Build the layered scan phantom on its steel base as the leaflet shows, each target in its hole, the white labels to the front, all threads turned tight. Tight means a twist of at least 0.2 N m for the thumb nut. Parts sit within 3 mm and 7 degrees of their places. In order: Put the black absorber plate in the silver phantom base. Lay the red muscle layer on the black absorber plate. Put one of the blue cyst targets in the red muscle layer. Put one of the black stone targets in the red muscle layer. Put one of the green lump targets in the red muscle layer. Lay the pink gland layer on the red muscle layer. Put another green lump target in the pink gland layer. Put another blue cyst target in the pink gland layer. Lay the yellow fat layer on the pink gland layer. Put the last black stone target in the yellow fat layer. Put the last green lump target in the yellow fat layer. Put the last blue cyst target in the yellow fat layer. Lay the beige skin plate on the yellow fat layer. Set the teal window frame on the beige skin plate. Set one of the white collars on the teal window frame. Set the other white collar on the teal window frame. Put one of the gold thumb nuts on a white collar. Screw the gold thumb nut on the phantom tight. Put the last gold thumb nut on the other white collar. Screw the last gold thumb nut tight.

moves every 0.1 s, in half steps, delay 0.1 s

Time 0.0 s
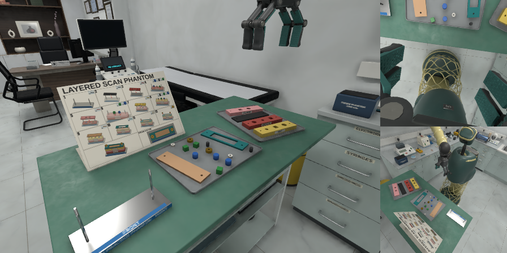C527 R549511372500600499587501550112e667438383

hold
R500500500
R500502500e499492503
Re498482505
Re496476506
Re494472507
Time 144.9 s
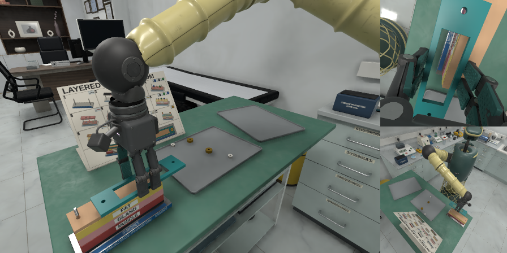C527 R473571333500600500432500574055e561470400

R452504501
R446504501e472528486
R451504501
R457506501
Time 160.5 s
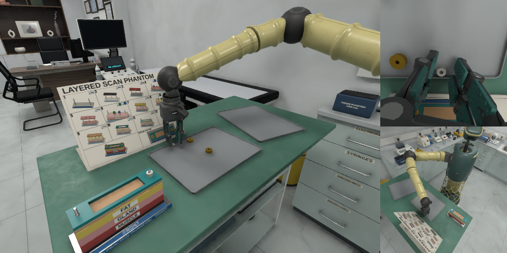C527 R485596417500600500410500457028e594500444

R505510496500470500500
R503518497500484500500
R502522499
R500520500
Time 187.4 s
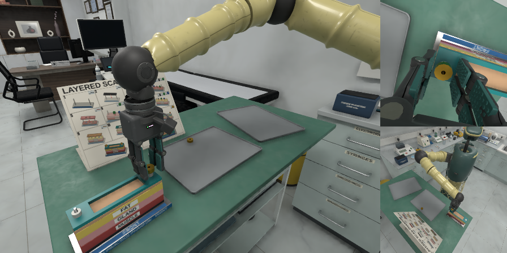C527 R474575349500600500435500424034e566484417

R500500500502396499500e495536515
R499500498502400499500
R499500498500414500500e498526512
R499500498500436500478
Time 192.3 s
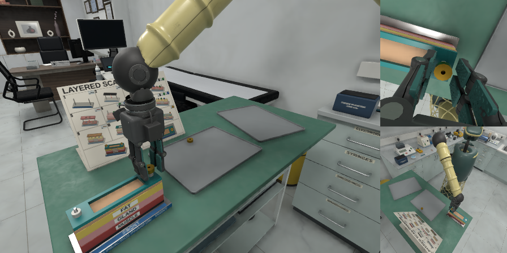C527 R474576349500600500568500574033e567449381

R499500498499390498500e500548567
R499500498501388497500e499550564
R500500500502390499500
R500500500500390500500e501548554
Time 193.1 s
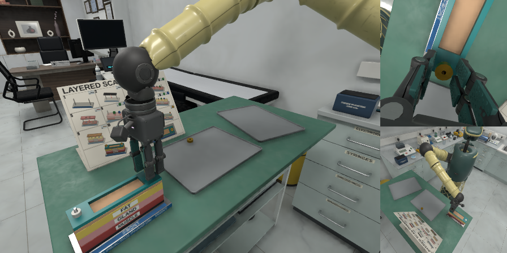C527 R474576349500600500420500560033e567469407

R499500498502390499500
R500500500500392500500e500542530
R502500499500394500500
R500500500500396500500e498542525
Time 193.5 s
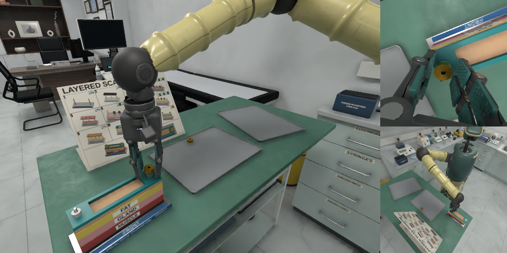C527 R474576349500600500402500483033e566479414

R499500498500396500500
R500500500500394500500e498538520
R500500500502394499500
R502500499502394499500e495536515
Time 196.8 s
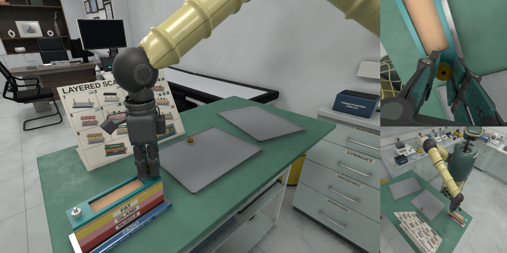C527 R474576349500600499500501600022e567459396

R502502499502610499500
R502502499502610499500e497456425
R502502499502610499500
R503502501502610499500e495462417
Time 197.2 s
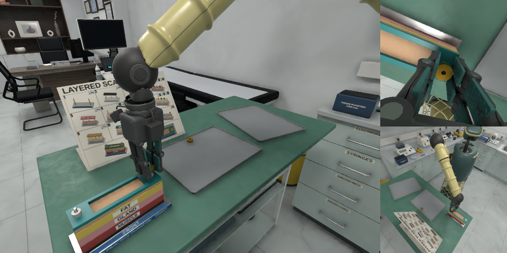C527 R474576349500600499574501567021e567449382

R503502501502612499500
R503502501502612499500e495472411
R503502501502598499500
R503502501502580499512
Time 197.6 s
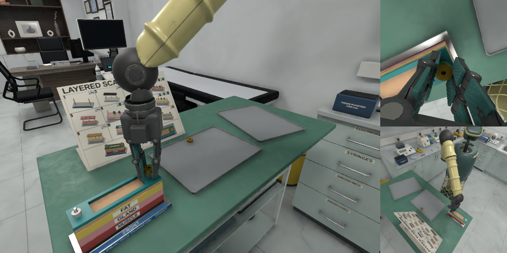C527 R474576349500600499600500490021e566442364

R503502501502552499500e498492453
R503502501502522499500
R503502501502486499500
R503502501502454499500
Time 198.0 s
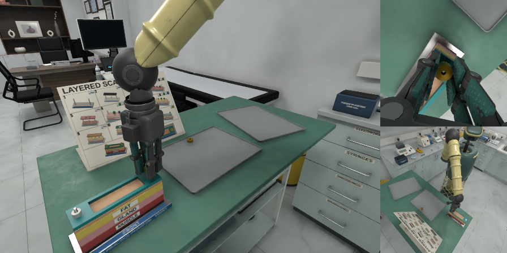C527 R474576349500600499587500451021e566440355

R503502501502426499500e501512558
R500500500502402499500
R500500500500390500500e504528585
R499500498499388498500
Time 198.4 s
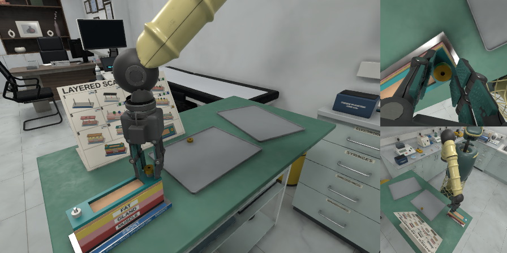C527 R475576349500600500600500500034e566443365

R499498498501390497500e503538584
R499498498500390500500
R500500500500390500500
R500500500500390500500e502546571
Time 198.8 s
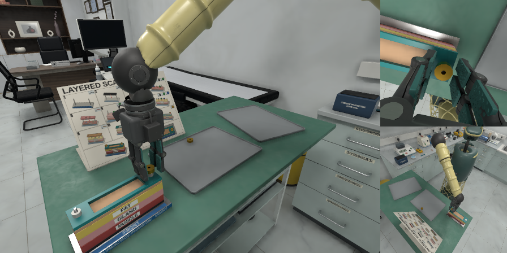C527 R474576349500600500568500574034e567450383

R499500498499390498500
R500502500499388498500e499552564
R500502500500388500500
R499500498500390500500e500548550
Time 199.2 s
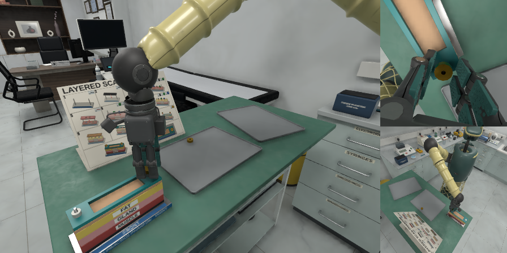C527 R474576349500600500491500600034e567460397

R501498497502390499500e498550546
R499500498502390499500
R500502500500390500500e499546539
R501502497500390500500
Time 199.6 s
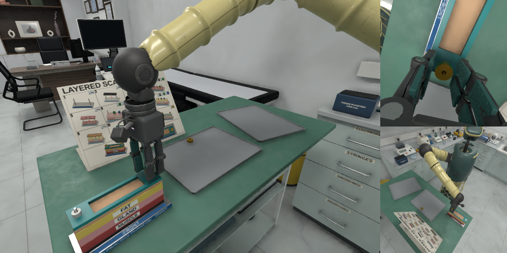C527 R474576349500600500420500560034e567470407

R500500500500390500500e499546533
R499498498502392499500
R500500500501394497500e498542525
R499500498499394498500
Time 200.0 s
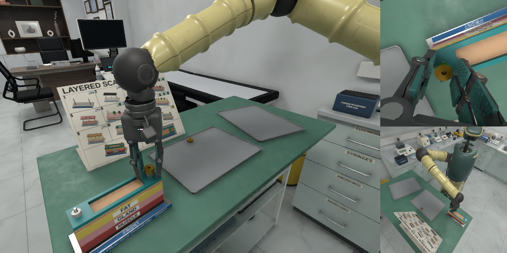C527 R474576349500600500402500483034e567480414

R500502500500394500500e499540522
R502500499500394500500
R502500499500396500500e500536520
R499500498502396499500
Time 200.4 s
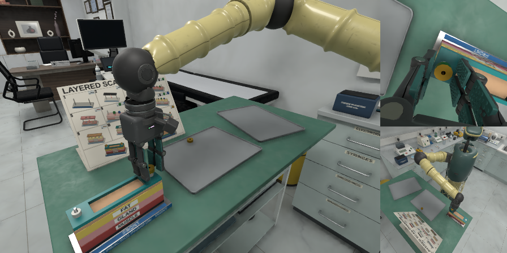C527 R474576349500600500444500417034e566488419

R499502498502398499500e497532512
R499500498500414500500
R500500500500436500479
R500498500500466500500e500512506
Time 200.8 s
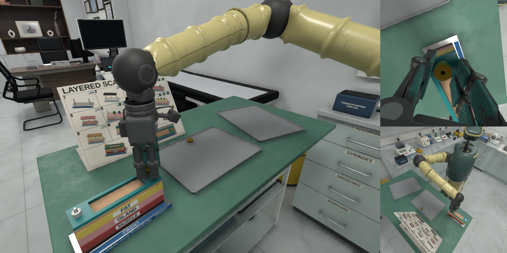C527 R474576349500600500513500401034e566494422

hold
hold
R499500498500528500500
R499500498500558500500
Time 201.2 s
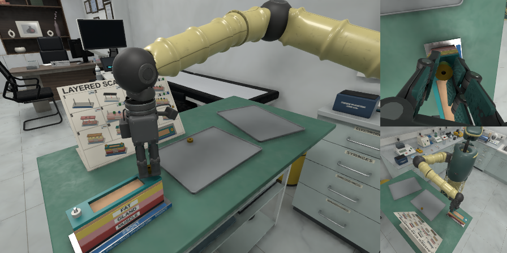C527 R474576349500600500528500404022e566496422

R499500498500582500500e501478491
R499500498500596500500
R500500500498604501500e504472490
R500500500498606501500
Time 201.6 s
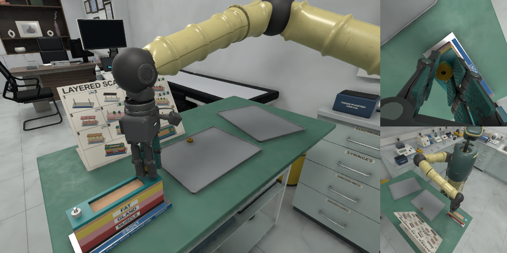C527 R474576349500600500472500404022e566491420

R500500500501606502500e502468484
R499500498501606502500
R499502498501606502500e502464480
R499502498500606500500
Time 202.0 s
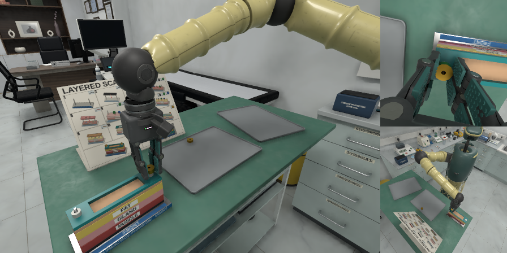C527 R474576349500600500412500453022e566484416

R500502500498606501500e502462475
R500502500501606502500e502462475
R500502500501606502500
R500502500501604502500
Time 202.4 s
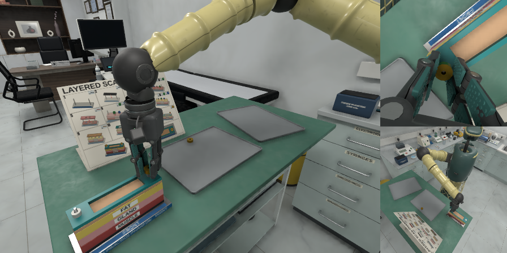C527 R474576349500600500405500530022e567476411

R500502500500604500500e501456462
R500502500500606500500e501458461
R500502500500606500500e500456454
R500502500500606500500e499456451
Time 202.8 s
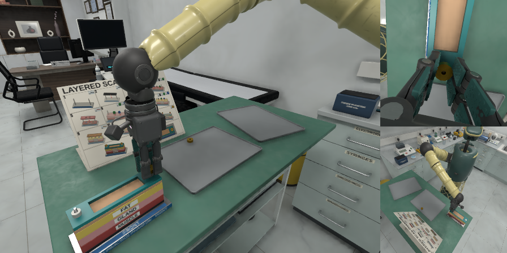C527 R474576349500600499454501589022e567466403

R500502500502606499500e500454448
R500502500502606499500
R500502500502606499500e499454435
R502502499503606501500
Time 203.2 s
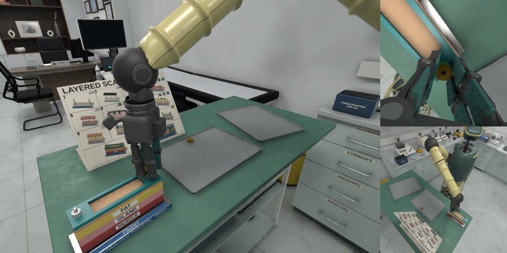C527 R474576349500600499531501595022e567456392

R502502499503606501500e498460429
R502502499502606499500
R501502502500606500500
R503502501500608500500e495466417
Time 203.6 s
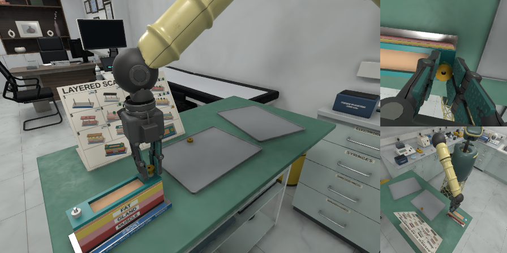C527 R474576349500600499589500545022e567448378

R503502501502608499500
R503502501502600499500e494478418
R503502501502572499500
R503502501502540499500
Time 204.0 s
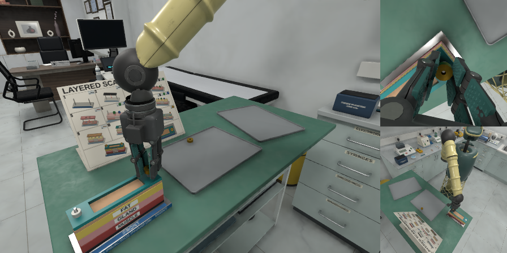C527 R474576349500600499595500469022e566442361

R503502501502526499500
R503502501502522499500
R503502501502522499500
R503502501502522499500
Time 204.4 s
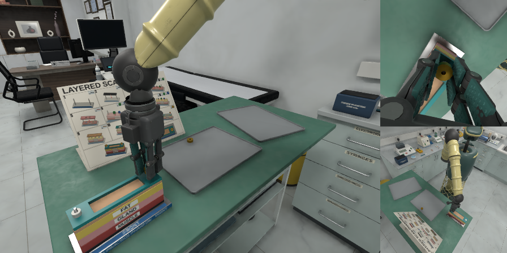C527 R474576349500600499585500448022e565441355

R503502501502514499500
R500500500500496500500
hold
hold
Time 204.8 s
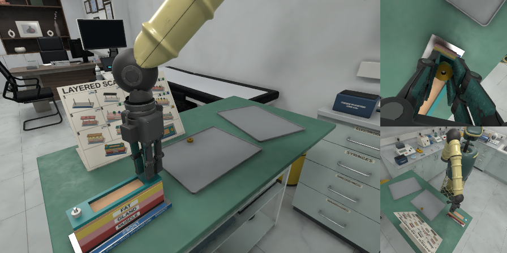C527 R474576349500600499581500441022e565440353

hold
hold
R500500500500496500516
hold
hold
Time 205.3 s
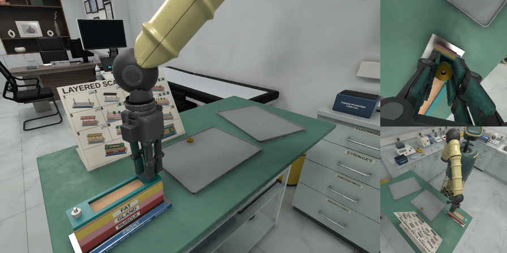C527 R474576349500600499581500442022e565440354

hold
R502494499
R502474504500498500500
R506458519500492500500
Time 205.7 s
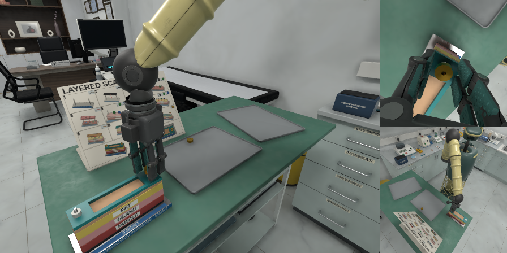C527 R474576349500600499582500443038e565440354

R518466558502472499500e533486558
R530486596502454499500e537498597
R535510620499446498500e536510617
R538526625499442498500e533522619
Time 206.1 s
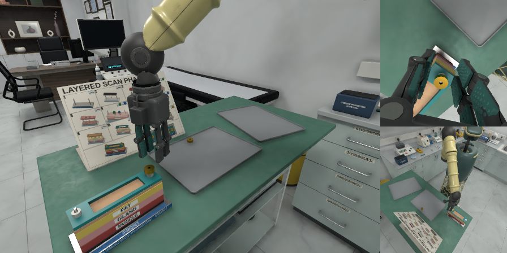C527 R478569360500600500592500460038e572438365

R538538621502440499500e532532617
R537546619502442499500e533538614
R538548621502442499500e534544612
R539548623502442499500
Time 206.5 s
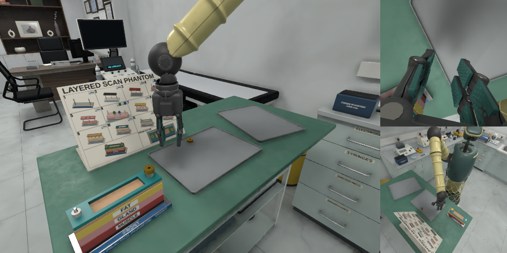C527 R486577386500600500600500503038e579444391

R538548621502442499500
R535544613500446500500e542554595
R531540600500452500500e540552585
R526534587502458499500e534546566
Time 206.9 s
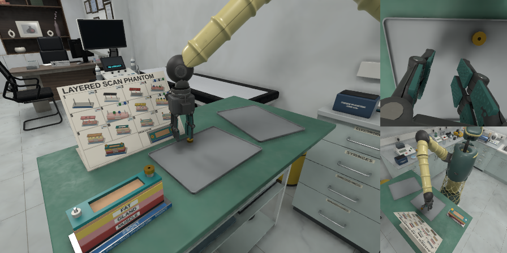C527 R494588412500600499590500544038e588455414

R519524566502468499500e526534546
R514518544502478499500e518524532
R507506521502488499500
hold
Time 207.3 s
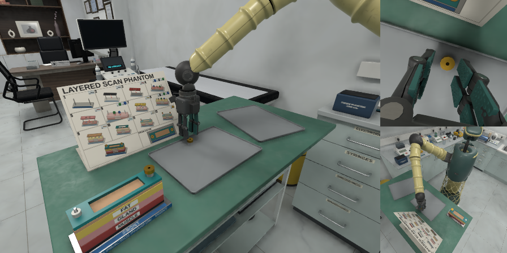C527 R499594428500600500576500565038e595463425

hold
R499500498
hold
R500502500
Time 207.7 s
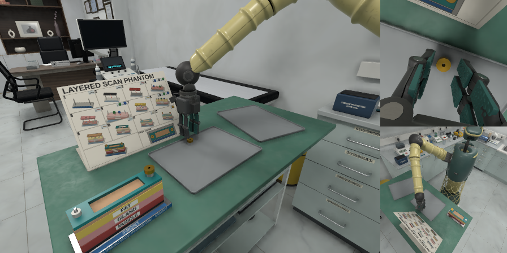C527 R499594428500600500575500566038e595464426

R501510497500502500500
R501520497
R501526497501502502500
R502528499
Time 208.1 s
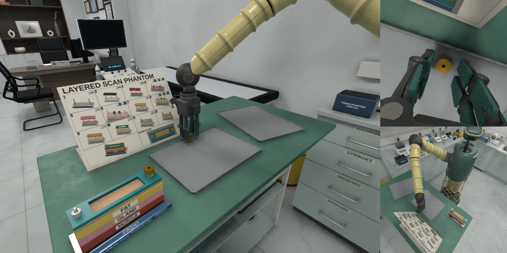C527 R500596428500600500575500566038e594465426

R502524499
R502518499
R499510498
hold
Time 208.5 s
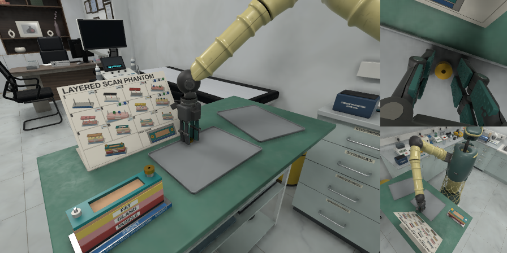C527 R500602428500600500576500565038e592466426

hold
R500500500500502500462
hold
hold
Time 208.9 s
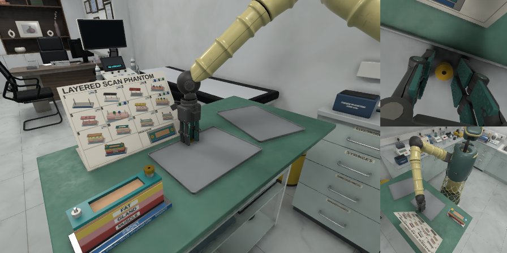C527 R500602428500600500576500565033e591467426

hold
hold
hold
R499476498500498500500
R497452493500492500500e522484501
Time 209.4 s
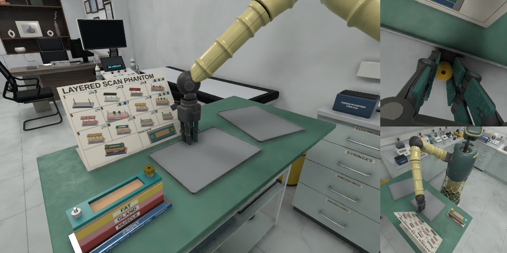C527 R500602428500600500576500565022e591467426

R487440469500466500500
R476446443499438498500
R465456428499420498500e494504500
R460466421499412498500e488514503
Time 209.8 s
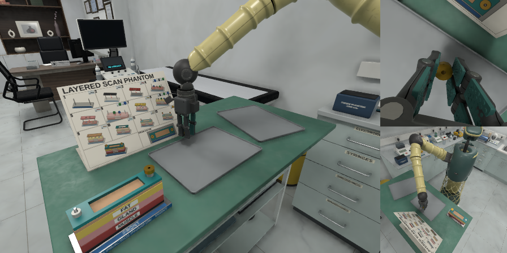C527 R496590420500600500552500586022e594464425

R462470421500410500500e483516501
R464468420500412500500e480516498
R462468421500412500500e477516497
R462468421500410500500e472518495
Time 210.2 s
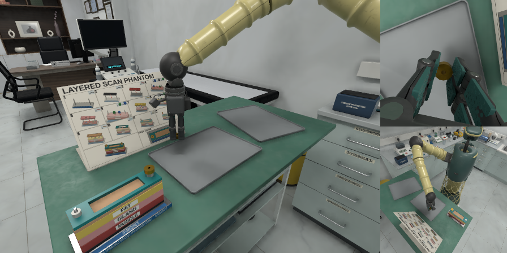C527 R488583403500600500487500599022e591466425

R463468422499410498500e471518493
R463470422499412498500e467520490
R462470421500412500500e464520487
R461468419500410500500e463518483
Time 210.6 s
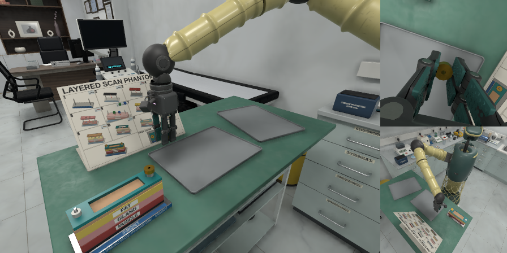C527 R479576386500600500428500569022e584470423

R462468421500410500500e462518481
R464470420498410501500e458522479
R464478420498410501500e456524477
R462486421500410500500e452528473
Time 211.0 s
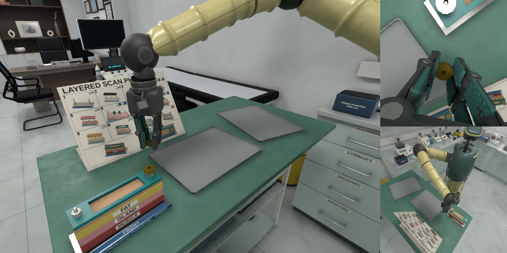C527 R471570369500600500400500509022e575474419

R462494421500410500500e448532470
R462500421500410500500e447534468
R463502422500412500500e448534465
R465502422500412500500e448536464
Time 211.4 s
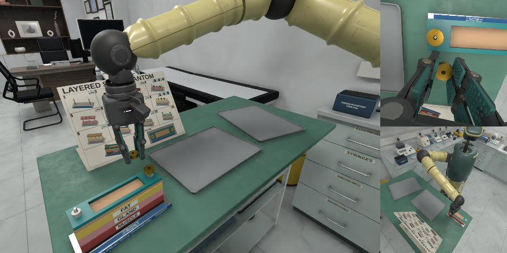C527 R463568352500600500417500444022e564481412

R464502420500410500500e449536461
R462502421501410502500e451532456
R464502424501414502500e453534455
R467500427498418501500e457532455
